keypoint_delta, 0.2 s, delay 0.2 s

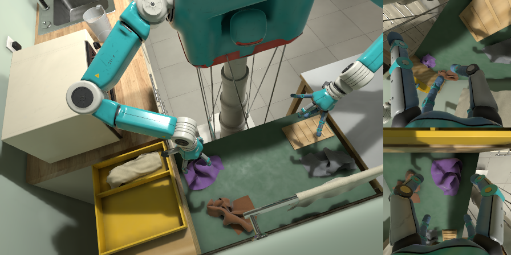R -103 810 302, 1 100 0, 47 0 88, 112, tips 0 -63 123, 62 0 123, 0 62 123, -62 0 123. L 321 806 447, -55 82 -16, 77 57 29, 22, tips 0 18 123, 92 0 112, 0 -17 123, -90 0 114. Base. Camera 1773, -12 88 46, 99 14 0

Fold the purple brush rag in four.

R500539500498499497502499505t500500500i500500500m500500500r500500500 L500539500499500499499500500t500501500i504500496m500500500r497500497 B500500500
